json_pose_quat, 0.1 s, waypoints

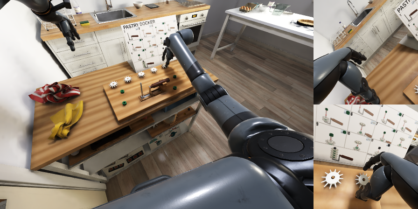R 773 -297 89, 2 24 -97, 98 -17 -2, 37, tips 17 10 124, 27 83 125, 6 43 75, -13 40 67. L 770 173 280, 0 0 -100, -100 0 0, 96, tips 17 13 122, 29 -106 123, 6 -107 125, -18 -107 121. Camera 122 -23 523, 58 -19 -79, -31 -95 0
{"right": {"position": [0.773, -0.297, 0.089], "rotation": [0.088, -0.761, -0.637, -0.087], "gripper": 0.037, "thumb": [0.017, 0.010, 0.124], "index": [0.027, 0.083, 0.125], "middle": [0.006, 0.043, 0.075], "ring": [-0.013, 0.040, 0.067]}, "left": {"position": [0.770, 0.173, 0.280], "rotation": [0.000, -0.707, 0.707, 0.000], "gripper": 0.096, "thumb": [0.017, 0.013, 0.122], "index": [0.029, -0.106, 0.123], "middle": [0.006, -0.107, 0.125], "ring": [-0.018, -0.107, 0.121]}}

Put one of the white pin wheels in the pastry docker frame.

{"right": {"position": [0.786, -0.305, 0.067]}}
